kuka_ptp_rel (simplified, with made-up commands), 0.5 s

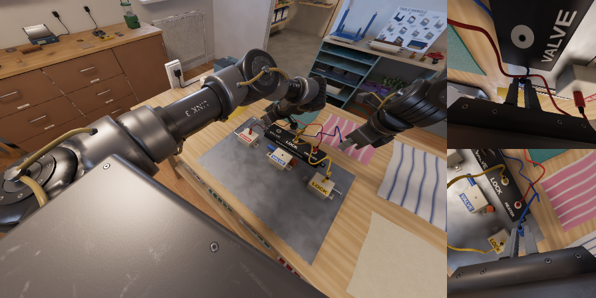R joints 114 21 -115 98 -60 9 105, 595 -136 165, 23 14 -96, 87 -47 14, 13. L joints 95 -11 -133 46 -77 5 39, 686 166 49, 26 48 -84, -93 36 -9, 13. Torso joints 733. Base. Camera 114 38 560, 51 32 -80, 53 -85 0

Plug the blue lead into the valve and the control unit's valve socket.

R: PTP_REL {A1 -2.24, A2 4.72, A3 6.81, A4 11.04, A5 7.99, A6 -12.41, A7 11.86}
R: GRIP(0.1)
L: PTP_REL {A1 4.64, A2 9.44, A3 10.75, A4 3.00, A5 2.76, A6 10.94, A7 -4.71}
L: GRIP(0.0)
